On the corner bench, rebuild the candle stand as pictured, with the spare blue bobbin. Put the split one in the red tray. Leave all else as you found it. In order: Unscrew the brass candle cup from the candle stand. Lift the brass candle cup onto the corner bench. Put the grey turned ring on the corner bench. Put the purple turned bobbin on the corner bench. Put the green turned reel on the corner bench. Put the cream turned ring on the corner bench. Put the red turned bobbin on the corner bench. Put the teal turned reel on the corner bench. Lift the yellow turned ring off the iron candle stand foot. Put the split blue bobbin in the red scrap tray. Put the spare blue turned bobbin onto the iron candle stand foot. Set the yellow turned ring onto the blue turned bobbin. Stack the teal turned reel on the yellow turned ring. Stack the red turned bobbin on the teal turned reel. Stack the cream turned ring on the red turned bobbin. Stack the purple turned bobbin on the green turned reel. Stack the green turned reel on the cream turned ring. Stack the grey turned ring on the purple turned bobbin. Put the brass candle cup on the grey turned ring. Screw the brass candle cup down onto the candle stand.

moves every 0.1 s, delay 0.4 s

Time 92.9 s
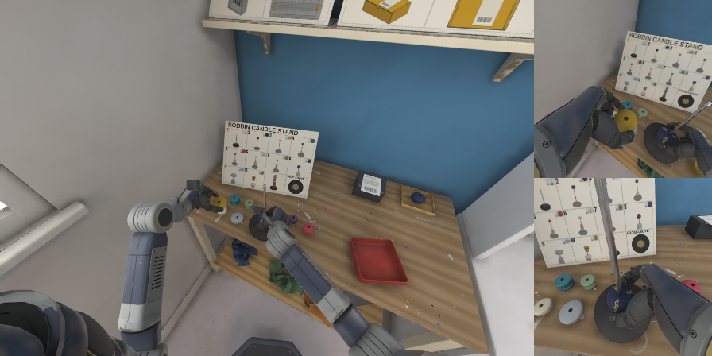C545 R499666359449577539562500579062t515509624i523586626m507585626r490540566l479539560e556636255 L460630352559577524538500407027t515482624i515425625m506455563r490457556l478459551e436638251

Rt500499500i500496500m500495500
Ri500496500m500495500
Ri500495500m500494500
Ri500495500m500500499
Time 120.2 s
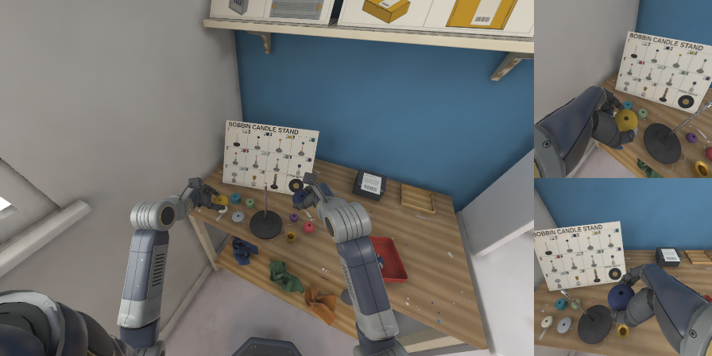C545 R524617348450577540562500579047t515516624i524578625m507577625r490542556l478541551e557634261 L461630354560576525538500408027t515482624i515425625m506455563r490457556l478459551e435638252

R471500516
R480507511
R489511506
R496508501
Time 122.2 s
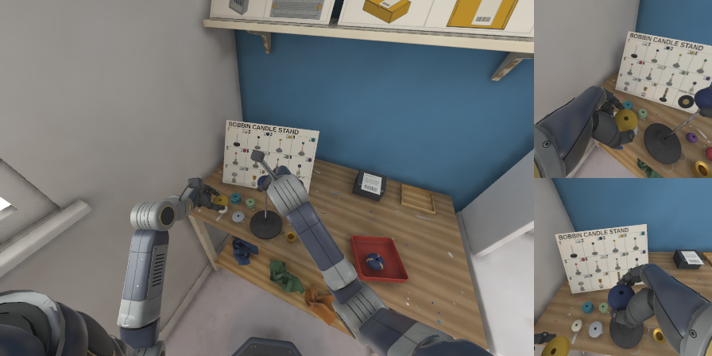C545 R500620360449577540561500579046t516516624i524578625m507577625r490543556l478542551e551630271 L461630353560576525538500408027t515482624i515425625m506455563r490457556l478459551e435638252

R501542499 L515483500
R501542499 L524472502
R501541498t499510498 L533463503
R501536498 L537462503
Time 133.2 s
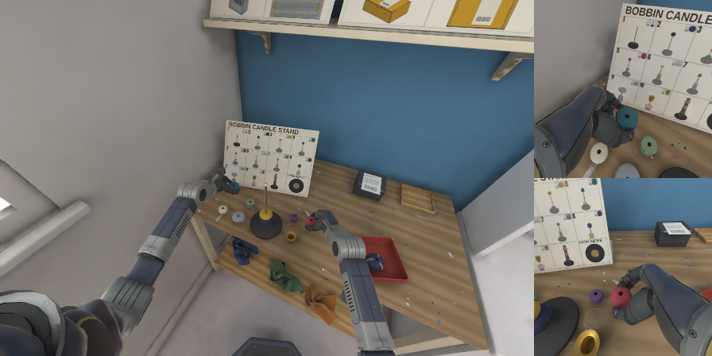C545 R542659353449577540562500579034t515522624i524570626m506571625r490541558l479540553e554639235 L466649389559577525538500408024t515481624i515427625m506455563r490458556l478459551e422627278

R488463484r499501499 L517455472
R492474489m500495498 L517455473e495491513
R495486494r500501499 L519457474e494488518
Rt501507499i499495499m500496499 L522461475
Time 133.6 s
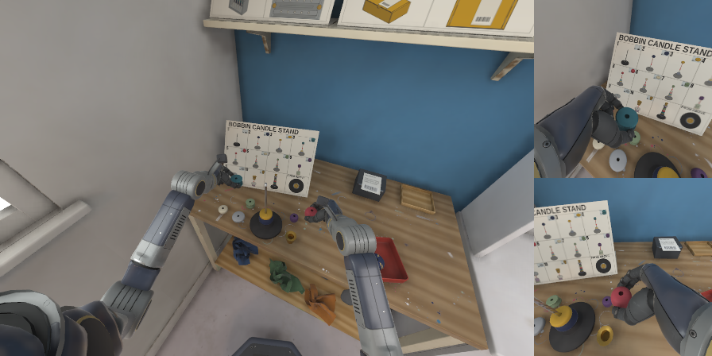C545 R537637346450576540562500579033t515522624i524570626m506571625r490542557l478542551e554639237 L472629378559577525539501408025t515481624i515427625m506455562r490457556l478458551e422628277

L529472480
R501500499 L535485485
L537494490
L535500492e512495514
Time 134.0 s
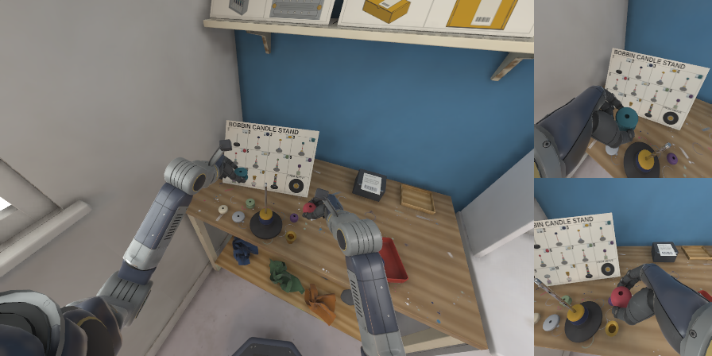C545 R534630344449577540562500579033t515522624i524570626m506571625r490543556l478542551e555639239 L480611366559577525539501408024t515481624i515427625m506455562r490457556l478458551e421624284

L525507495
L513511497
L505508498
hold
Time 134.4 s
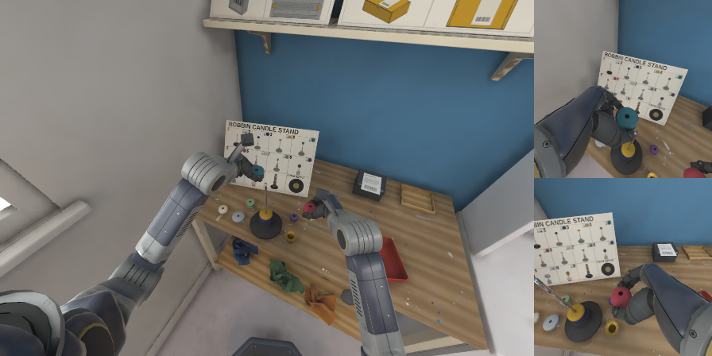C545 R534630344449577540561500579034t515522625i524570626m506571625r490543556l478542551e555639239 L495607361559577525538500408024t515481624i515427625m506455562r490457556l478458551e426621291

L500500499
hold
hold
L499500498
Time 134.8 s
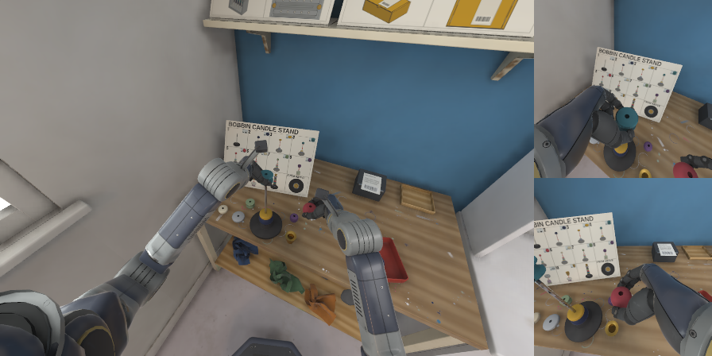C545 R534630343449577540561500579034t515522625i524570626m506571625r490543556l478542551e555639239 L499611361559577525538500408024t515481624i515427625m506455562r490457556l478458551e428622290

L499501497
L499501498
L500502499
L500504499
L500507498
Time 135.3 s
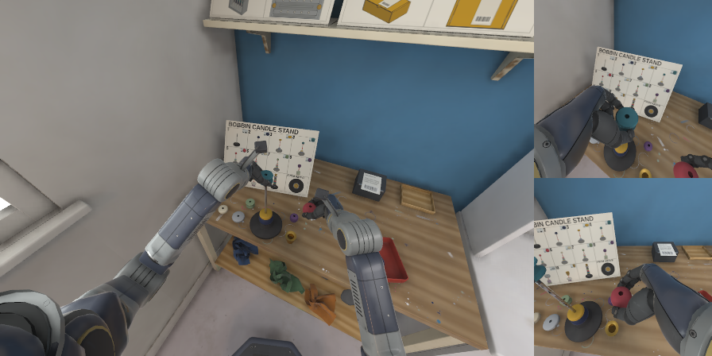C545 R534630343449577540561500579034t515522625i524570626m506571625r490543556l478542551e555639239 L498611360559577525538500408024t515481624i515427625m506455562r490457556l478458551e428622289

L500513498
L500519499
L500528499
L500536499e501514474
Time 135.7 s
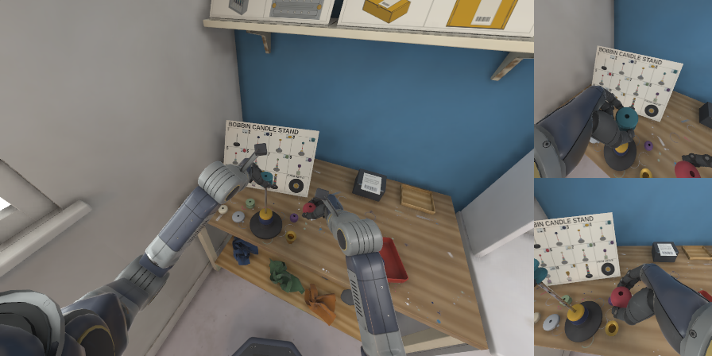C545 R534630343449577540561500579034t515522625i524570626m506571625r490543556l478542551e555639239 L498613360559577525538500408024t515481624i515427625m506455562r490457556l478458551e428624288

L500540499t500489498
L500540499
L500540499
L500539499
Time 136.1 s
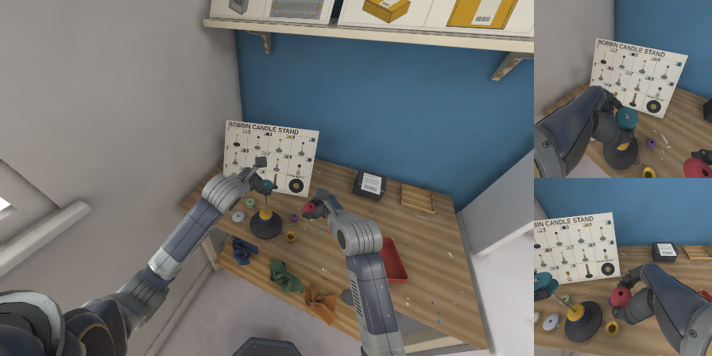C545 R534630344449577540561500579034t515522625i524570626m506571625r490543556l478542551e555639239 L498626360559577524538500408024t515481624i515427625m506455562r490457556l478458551e428629279

L499534499
L499527498e503504487
L500519498
R499498499 L500513499t501492499i501508499
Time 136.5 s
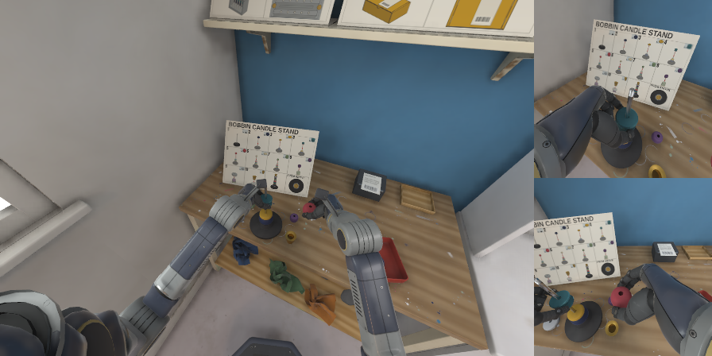C545 R534630344449577540561500579034t515522625i524570626m506571625r490543556l478542551e555639239 L499643360559577524538500407024t514481624i515427625m506455562r490457556l478458551e432635267

R494491501 L500507499t500497500i500503500
R486482504 Lt500501500i500499500
R478470508e508494540 Lt500502500i500498500
R470462510 L499499499t500503500i500497500
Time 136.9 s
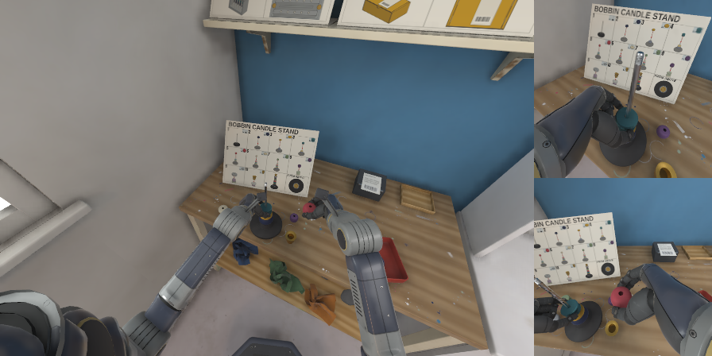C545 R534630344449577540561500579034t515522625i524570626m506571625r490543556l478542551e555639240 L499653360559577524538500408025t514481624i515427625m506455562r490457556l478458551e433636262

R468460512t500509498 L493497497t500504500i500496500
R465463513t501510498m500496498 L485496493t500505500i500494500m500501505r500502503l500502504
R465473514t501511498i499494499m500495498 L475494488m500502507r500503504l500501503
R465485516 L468491486m500502507r500502507l501502505
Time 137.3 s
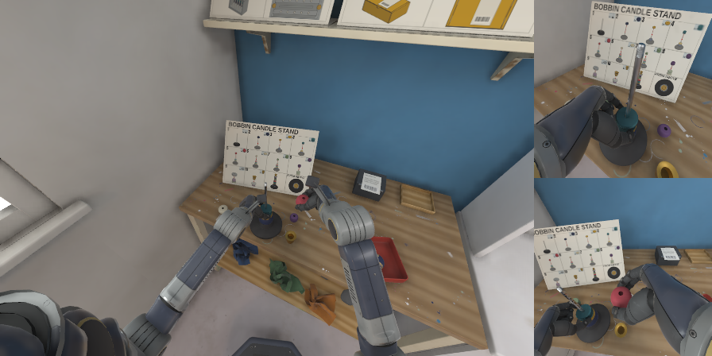C545 R525618347449576540562500579034t515522625i524570626m506571625r490543556l478542551e557636255 L498653360559577524538500408028t514483625i515425625m506455562r490457556l478458551e433636261

R467494517t501511498 L465485488t501502500i500498500m500500506l501501503
R470499516t500508499i499496499m500497499 L465480491m500500505r500501503
R479507512t500509498i499495499m500496499 L465475494r500500502l500500502
R489512507t500508499 L465471496r500500502
